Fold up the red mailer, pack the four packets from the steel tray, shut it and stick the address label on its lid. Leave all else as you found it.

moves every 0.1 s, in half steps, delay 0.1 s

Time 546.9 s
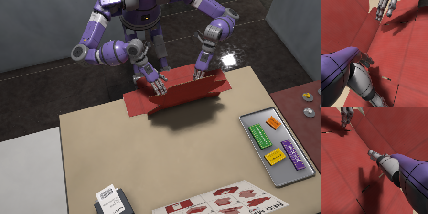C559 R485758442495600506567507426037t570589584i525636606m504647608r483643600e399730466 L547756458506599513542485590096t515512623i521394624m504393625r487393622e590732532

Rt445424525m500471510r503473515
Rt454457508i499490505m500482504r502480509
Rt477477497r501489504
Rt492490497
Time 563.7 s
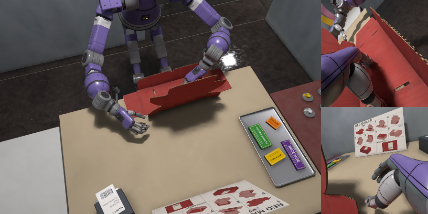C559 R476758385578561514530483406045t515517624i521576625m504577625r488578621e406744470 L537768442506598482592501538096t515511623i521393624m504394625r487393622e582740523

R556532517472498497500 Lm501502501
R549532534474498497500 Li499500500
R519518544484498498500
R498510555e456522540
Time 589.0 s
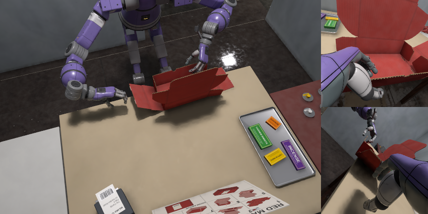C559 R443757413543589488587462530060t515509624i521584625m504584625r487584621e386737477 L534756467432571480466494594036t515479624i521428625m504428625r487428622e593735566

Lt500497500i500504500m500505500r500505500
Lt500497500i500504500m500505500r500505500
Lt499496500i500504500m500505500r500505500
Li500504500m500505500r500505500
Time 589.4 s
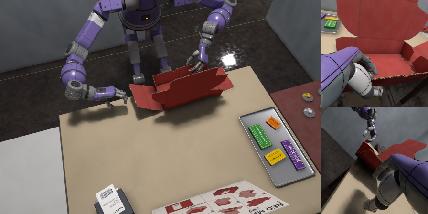C559 R443757413543589488587462530060t515509624i521584625m504584625r487584621e386737477 L534755467432571480466494594026t516475624i521433625m504435625r487434622e593735566

Lt500496500i500504500m500505500r500505500
Lt500496500i500504500m500505500r500506500
Lt500496500i500505500m500505500r500506500
Lt500496500i500505500m500505500r500506500
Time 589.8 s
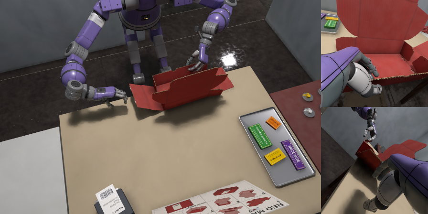C559 R443757413543589488587462530060t515509624i521584625m504584625r487584621e386737477 L534755467432571480466494594016t515470624i521438625m504441625r487441622e593735566

Lt500496500i500505500m500505500r500506500
Lt500496500i500505500m500505500r500501499
Lt500501500i500505500m500504500
Li500505500
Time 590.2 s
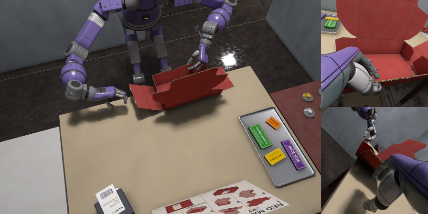C559 R443757413543589488587462530060t515509624i521584625m504584625r487584621e386737477 L534755467432571480466495594007t515468625i521444625m504447625r487445623e593735566

Lt500494498i500502499m500501499r500501500
Lt501484496i500505497m500503498r500501500
Lt502477493i499508496m500505497r501502499
Lt502479492i499508496m500507496r501504498
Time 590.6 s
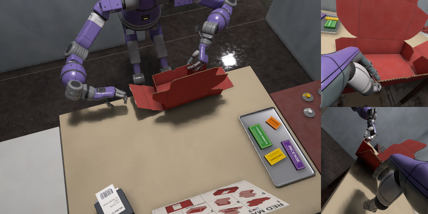C559 R443757413543589488587462530060t515509624i521584625m504584625r487584621e386737477 L534755467432571480466494594002t515465624i521449624m504448626r487445622e593735566

Lt502481493m501509496r501505498
Li500507497
Lm501509496
hold
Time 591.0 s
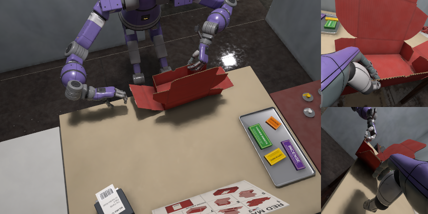C559 R443757413543589488587462530060t515509624i521584625m504584625r487584621e386737477 L534755467432571480466495594000t515463624i521451623m505448626r488445621e593735566

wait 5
L502500494
L503500488
L506500487
L506500487
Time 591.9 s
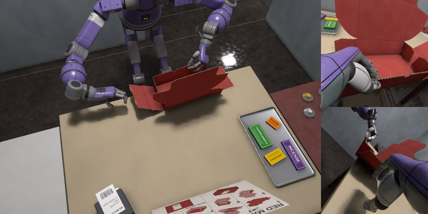C559 R443757413543589488587462530060t515509624i521584625m504584625r487584621e386737477 L535755466432571480466495594000t515463624i521451624m504448625r488447621e593735565

L503500490
hold
L501500498i499509496r500501500
hold
R506502502 Lt502479491i498511495m500509495
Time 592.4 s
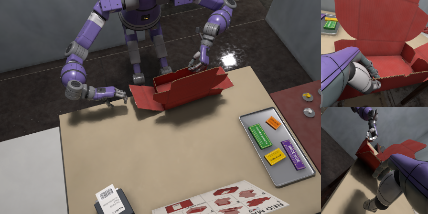C559 R443757413543589488587462530060t515509624i521584625m504584625r487584621e386737477 L535755464432571480466494594000t516463624i522450624m504449625r488447621e593736563

R529512508498500493500 Lt503473488i498514493m500510494r500503499
R556516515495502486500 Lt503472487m501511494
R567492520499502479500 Lt503472487i500516492
R565460521504502476500e507516506
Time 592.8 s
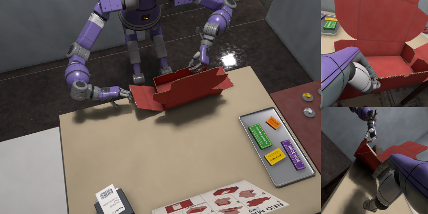C559 R450759415548586486585457530060t515509624i521584625m504584625r487584621e387740479 L535755464432571480466495594000t515462624i517450623m505449625r488448621e593736563

R565446521506500477500
R568448524508500479500
R572454525507500481500
R578464527506500485500
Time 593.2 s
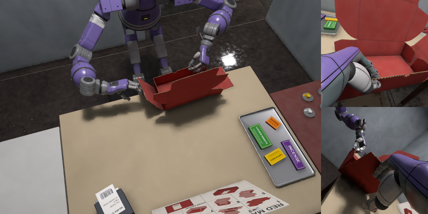C559 R464748420561578490578443528060t515509624i521584625m504584625r487584621e389743479 L535755464432571480466495594000t516462624i522451624m506449625r488448621e593736563

R580478527503500490500
R579490529
R577502529497500503500
R572512525495500511500
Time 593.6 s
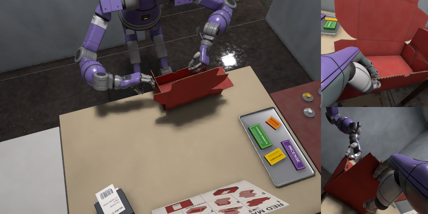C559 R481744426565575491575439526060t515509624i521584625m504584625r487584621e395747479 L535755464432571480466495594000t516462624i522451624m506449625r488448621e593736563

R568520524492500521500e520492480
R560528522490500528500i501501500e519482476
R545530516489500534500i501503500
R532530511486500536500i501503501
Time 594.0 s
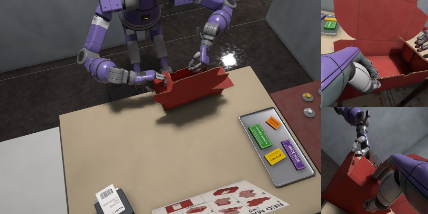C559 R494748431552584486583453530059t515509624i520582625m504584625r487584621e399746475 L536755464433571480466494594000t516462624i522451624m506449625r488448621e593736563

R517530505486500538500i501503501
R510532503488500538500t500503500i501497500m500497500r500497500
R510536494488500536500t500505500i500496500m500495500r500496500
R510536486491498533500t500507500i500494500m500493500r500493500
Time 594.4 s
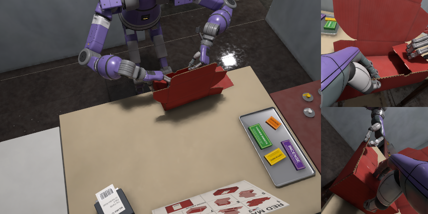C559 R496755432528593478592480533058t515510624i521584625m504583625r487583621e404741470 L536755464432571480466495594000t516462624i522451624m506449625r488448621e593736563

R502530484494500523500t500511500i500502500m500489500r500490500
R493524488496500514500t500502500i500498500m500501500r500497500
R488520491500500508500t500503500i500497500m500501500
R486516492504500507500m500503500r500502500 L501500498
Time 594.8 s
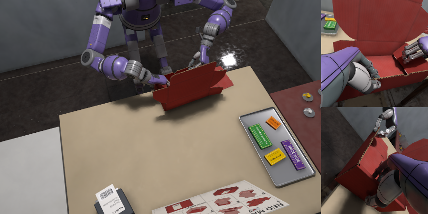C559 R496761429515596475594494534047t515518624i521582625m504578625r487575621e408738466 L535755464432571480466495594000t516462624i522450624m506449625r488448621e593736563

R486508492509500506500t500505500i500493500m500496500r500497500 L503500497
R486502492513500506500t500505499 L503500497
R489498493i500493499m500495499r500496500 L501500496
R495496497504500501500t500504499i500494499m500495499r500499500
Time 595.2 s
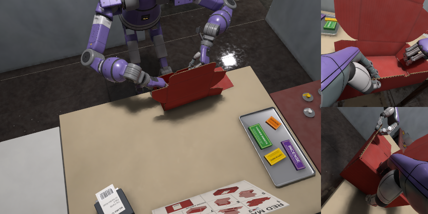C559 R493762428511598481594496534040t515523624i521578626m504577625r487574621e409738466 L536755463432571480466495594000t516462624i522450624m506449625r488448621e593736563

Rt500504499i500494499r500499500
R501498498t500505500i500494500m500496500r500499500 Lm499512493r501504499
Rt500505500i499493500m500496500
Rt500505499i499493499m500496500r500499500
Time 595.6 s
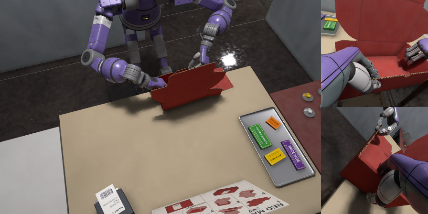C559 R493762428510598482594496534032t515528623i521574625m504574625r487573621e409737465 L535755463432571480466495594000t516462624i522451624m504449625r488448621e592737563

Rt500507498i499491498m500494499r500499500 Lm502510494
Rt501507498i500491498m500494499r500498500
Rt501506499i500491499m500494499
Rt501506499i500491499m500495499r500498500
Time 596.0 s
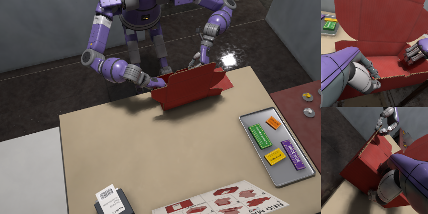C559 R493762428510598482594496534021t516534622i521570625m504570625r487571621e409737465 L535755463432571480466495594000t515462624i522451624m503449625r488449621e592737563

R499498498502500494500t500508498i500490498m500494499r500498500
R497496497503500488500t500510497i499489497m500493498
R495496497504502485500t501512496i499489497r500498500
R494498498504502485500t501512496i499488497m500493498r500498500
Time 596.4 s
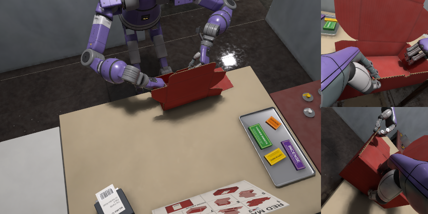C559 R493762428515597484594491534019t515535622i521569625m504569625r487569621e409738466 L535755463432571480466495594000t515462624i522451624m504449625r488448621e592737563

R497498497504500485500t502513496i500487497m500492498r500497500
R497498497506500485500t502513496i500486497r500497499
R497496497507500483500t502515495i500485496m500490497r500496499
R497496497504502485500t502516494
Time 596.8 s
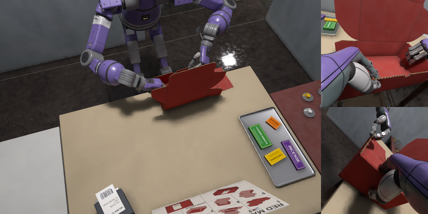C559 R492762428525596488592480533018t515536622i521568626m504569626r487568622e407740468 L535755463432571480466495594000t515462624i522451624m504449625r488448622e592737563

R499498498503502488500t502517493i499484495m500489496
Rt502518493
Rt503519493i499484495r501496499
hold
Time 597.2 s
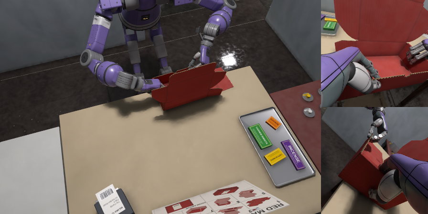C559 R492762427531595489591474533014t515537621i521566625m504566625r487567621e406742470 L536755463432571480466495594000t515462624i522451624m504449625r488448622e592737563

R500498500t503521492i499484495m501489496r500496499
Rt503521491i499484494r500496499
R500498500t503522490i499484494m501489496r500496499
Lt503472488r500505498
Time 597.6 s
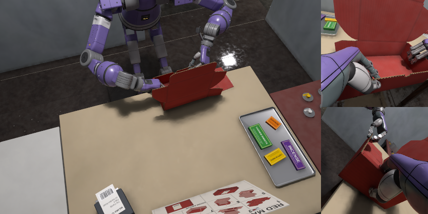C559 R492762427531595489591474532009t515539621i521562624m504563625r488565621e406742470 L536755463432571480466495594000t515462624i522451624m504449625r488448622e593736563

hold
Rt504520491i499489497m500493498r500497500
hold
R502498501501500498500
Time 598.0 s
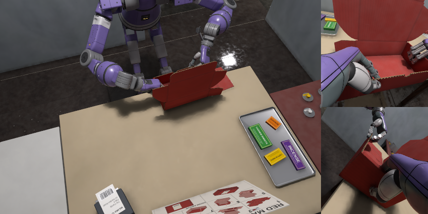C559 R492762427531594489591474532004t515541621i521559624m505561625r488564621e405742470 L536755463432571480466495594000t515463624i521451624m504450625r487449621e593736563

R500498500502500494500t504523490i500487495m500491497r500496499
R500500500503500490500
R499500502505500489500
R500498500505500489500
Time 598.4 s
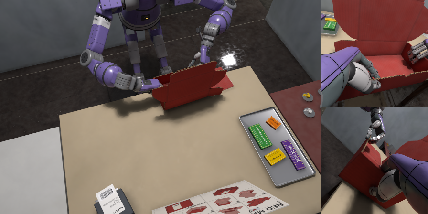C559 R492761427535593491590470532004t515541622i522559624m504561625r487564621e405743470 L536755463432571480466495594000t515463624i521451624m504450625r487449621e593736563

R500498500
Rm500491496r501495498
hold
hold
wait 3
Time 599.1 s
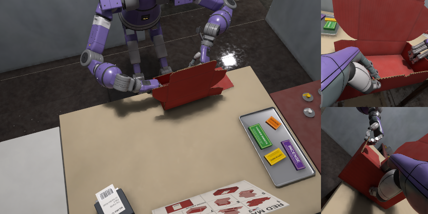C559 R492761427538592492589466532004t515541622i522559624m504561625r488564621e405744471 L536755463432571480466495594000t515463624i521451624m504450625r487449621e593736563

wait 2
R501506502486502505500t505520491i498488496
R501512502473506509500t505516493i499491497m500492496r500496499
R501516502466506512500t504513495i499493498m500493497r500497499 Lt502472488i498516492m501510495r501505497
R502516501466506512500t503511496i500494498m500494497
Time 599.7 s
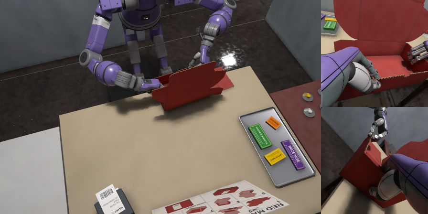C559 R492763427533592480591474534004t516541622i521559625m504561625r488563622e403744472 L536755463432571480466495594000t515463624i521451624m504450625r487449621e593736563

R500520500468506512500t503509497i499495498
R500526500475506510500t503508497m501494497
R499530498486504507500t503507498i500495498
R497534497496502501500t503506498i500496499m501495498r500498500
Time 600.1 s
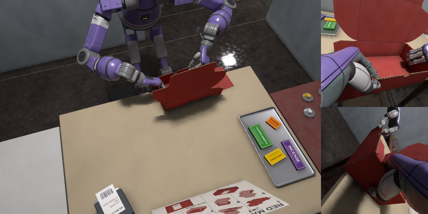C559 R493764427527588460593487534005t516540622i520559624m504561625r488563621e400745474 L536755463432571480466495594000t515463624i520451624m502450625r487449621e592736563

R497536497r500499500
R497532497502502499500e494506507
R497536497i500497499
R495540497504500501500t501506498i500495498m500496499
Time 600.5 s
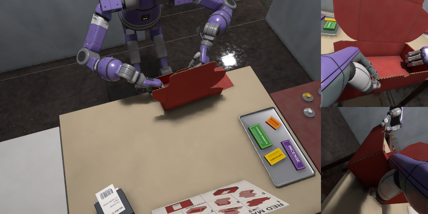C559 R493767427528587459593486534005t516540622i520559624m505560624r487563621e399746475 L536755463432571480466495594000t515463624i520451624m502450625r487449621e592737563

R495540497
Li499517491m503511494r501504498
hold
hold
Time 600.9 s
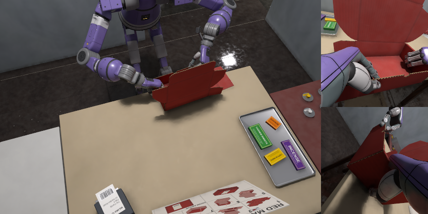C559 R493768427528588461593485533005t514539622i520558624m505560625r487563621e399746475 L536755464432571480466495594000t515463624i521451624m506450625r487449621e592737563

L501502498t501472487m497508495r501503499
hold
R495534497t501505499i500497499m500498499
R495524497t500502500i500499500m500499500
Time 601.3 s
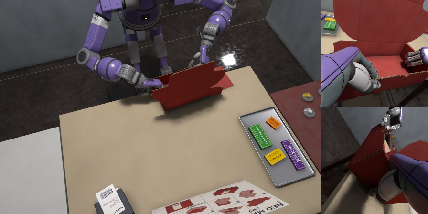C559 R493768427528588461593486533006t514539622i520558624m505560625r487563621e399746475 L536755464432571480466495594000t515463624i521451624m504450625r488449621e593737563

R495512497t500499500i500501500m500501500r500501500 Lm501510495r500504498
R495502495i500501500m500501500r500502500
R495492497t500498500i500502500m500502500r500502500
R495492497t500497500i500502500m500502500r500503500
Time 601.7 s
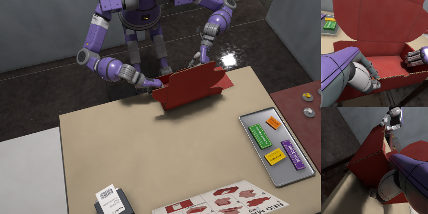C559 R493767427527588461593486533009t514538622i520561624m504562625r487564621e400745475 L536755463432571480466495594000t515463624i521451624m502450625r487450621e593737563

R497494497499500498500t500493501i500506500m500506500r500505500
Rt501485501i500513500m500510499r500511500
Rt501484501i500518500m500514499r500510500
Rt501487501i500510500m500509500
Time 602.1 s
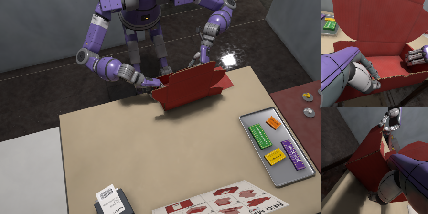C559 R492766426528588460593486534029t514527623i521571625m504571625r487573622e399745475 L536755463432571480466495594000t515463624i521451624m502450625r487450621e593736563

Ri500503501m500504501
Ri500498501
R499498502t500498500 Lt501478491i499513493m502508495r501502499
R493480511 Lt500492498i499504498m501503499r500501500
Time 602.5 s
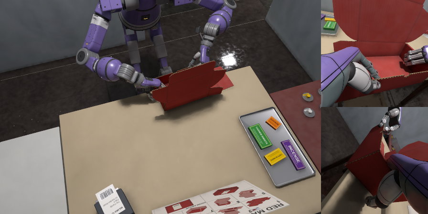C559 R492766426528588460593486534045t515518624i521577626m504577626r487577622e399745475 L536755463432571480466495594000t515463624i521451624m502450625r487450621e593736563

R487458519 Lt500501500i501499500m500499500r500499500
R486444523 Lt500501500m500498500r500498500
R486444523t500497501i500503500m500502500r500503500 Lt500501500i501498500m499498500r500498500
R490444522503500503500t500492501i500508500m500508500r500509500 L504498501t500502500i501498500m500498500r500497500
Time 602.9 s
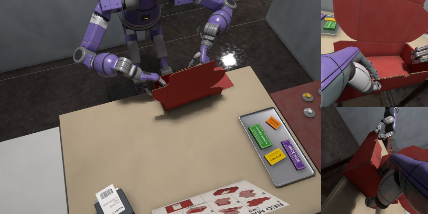C559 R490757430528588460593486534046t515517624i521577626m504577626r487577622e396742474 L536755463432571480466494594001t515466625i521450624m503449625r488448621e593736563

R502446517507502506500t500487501i500513500m500513500r500514500 L508492502t500505500i501493501m500493500r500493500
R530456504515504512500t500488500i500512500m500512500r500512500 L519480507t500510499i500487501m500487501r499485502
R556468490523506521500 L530468510t500513500i500483501m501486500r500483501
R573478482529506524500 L541462509t500509500i500486501m501487500
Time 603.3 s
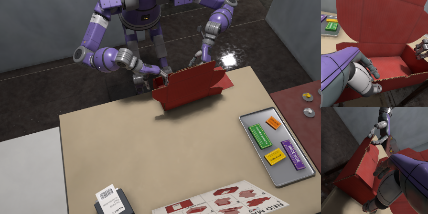C559 R492747433521592466595489531072t515504625i521591626m504591626r487591622e398737470 L538752464433571480466494594018t515473624i521440625m502439626r487437622e594734564

R573486482527506524500 L547462502500502500500t500497500i500498500m501498499r501500499
R561502489520506518500 L566464485498508499500t500499500i500497500m501496500r500498499
R544520497511504511500 L584470464496512499500t500506500i500493500m501492500r500493500
R531534502 L596474449494514498500i500491500
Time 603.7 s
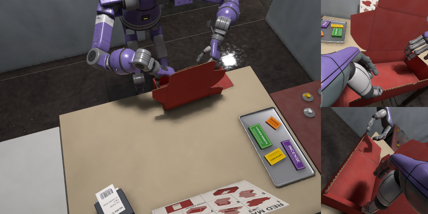C559 R505746431506598482597499526076t515502625i521592626m504592626r487592622e419730460 L550745463432571482469495595030t515476624i521431625m504431625r488430621e597724567

R524538504 L595480445496514499500
R517540505 L593484440494514500500
R515540506 L585492436492512500500
R510540503 L569516427489502501500
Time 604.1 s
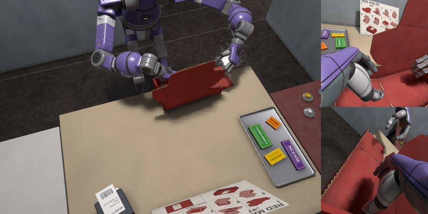C559 R510754431504598483597500526076t515502625i521592626m504592626r487592622e424733460 L570741452430570486479499598045t514483625i521423625m504423625r487423622e596729556

R506540502 L555538417485494502500
R502538501 L541556416482486504500
R501536502 L538562413482484506500
R499536502 L536564412482482506500
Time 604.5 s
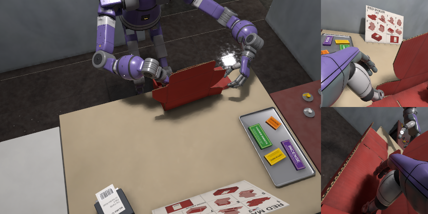C559 R511762432504598483597500526076t515501625i521592626m504592626r487592622e424736462 L581748435429566476476509597045t514484625i521423625m504423625r487423622e591736541

R500536500 L532560418482482506500
R501536498 L520540447
R500530500 L509518482496494499500
R498526501 L505504497
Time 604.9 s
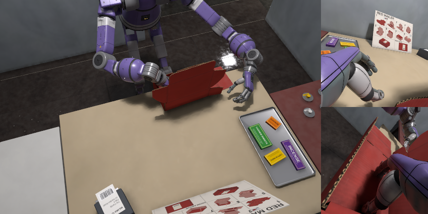C559 R511768432506598483597499526075t515501625i521591626m504592626r487592622e424740464 L586757421429561464468517593045t514484625i521423625m504423625r487423622e583742528

R498526499i501501500
Rt502505500i501498500m500498499
Rt502510500i501496500m500497499
Rt502512501i501495501m500497500
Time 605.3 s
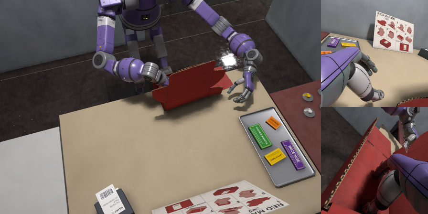C559 R511768432506598483597498526075t514501624i520591625m504591625r487592622e423740464 L586757421430561464467517593045t514484625i521423625m504423625r487423622e583742528

Rt502510501i501496501m500499501
Rt502507501i501497501m500501501 L503504497
Rt502505500 L503504495
Rt501504500i501498500
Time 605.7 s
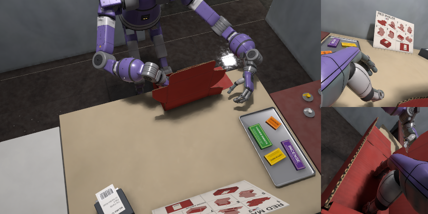C559 R511768432506598483597498526074t514502624i520592626m504590626r487592622e423740464 L586758421430561463467517593045t514484625i521423625m504423625r487423622e583742528

Rt501503500i501499500m500501499
hold
Rt502503501
Ri501500500m500501500 L488510499493498496500
Rt501502500 L465526501482494489500
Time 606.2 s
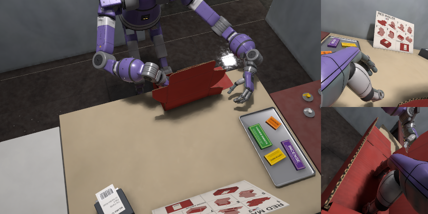C559 R511768432506598483597498526075t514501624i520591625m504591625r487592622e423740464 L586757421430561463467518593045t514484625i521423625m504423625r487423622e583742528

L449532513477494486500
L452524531480496489500
L463514544
L470508552498500501500t501500500e511508569
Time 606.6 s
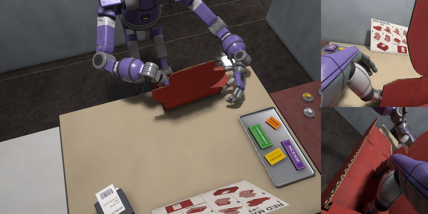C559 R511768432506598483597498526076t514501624i520591625m504591625r487592622e423740464 L577762425437561452466533588045t514483624i521423625m504423625r487423622e580751538

L466504551506500508500
L459500545512502516500t501500500
L453498529519504524500
L454496508521504528500
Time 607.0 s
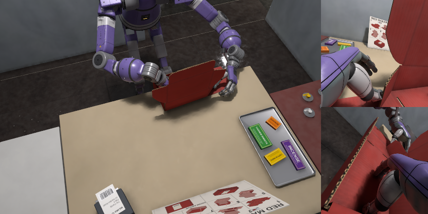C559 R511768432506598483597498526076t513501624i520591625m504591625r487592622e423740464 L569763435433559455464526589044t514483624i521423625m504423625r487423622e583751550

L451494491523504529500
L444490479522504527500t502501500
L441490472521502522500t501494500i500505500m500506500r500506500
L444490470516500517500t501488500i500511500m500511500r500512500
